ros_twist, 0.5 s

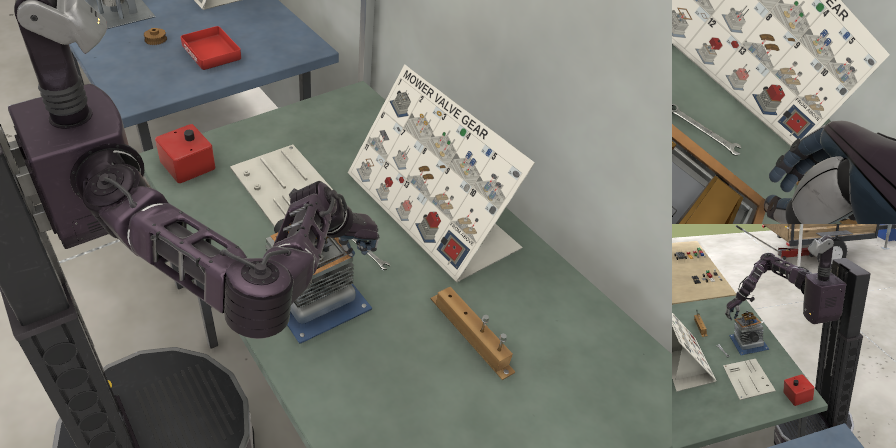R 448 -266 145, 0 0 -100, 100 0 0, 11, tips 13 31 103, 20 54 105, 5 54 105, -9 33 56, -18 33 50. Base. Camera -36 -1000 1080, 37 61 -70, 86 -51 1

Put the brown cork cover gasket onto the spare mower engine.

twist: {linear: {x: 0.000, y: 0.013, z: 0.000}, angular: {x: 0.00, y: 0.00, z: 0.00}}
gripper: {position: 0.023}
thumb: {thumb_x: 0.001, thumb_y: -0.012, thumb_z: 0.002}
index: {index_x: 0.000, index_y: 0.000, index_z: 0.000}
middle: {middle_x: 0.000, middle_y: 0.000, middle_z: 0.000}
ring: {ring_x: 0.000, ring_y: 0.000, ring_z: 0.000}
little: {little_x: 0.000, little_y: 0.000, little_z: 0.000}
cmd_vel: {linear: {x: 0.000, y: 0.000}, angular: {z: 0.000}}
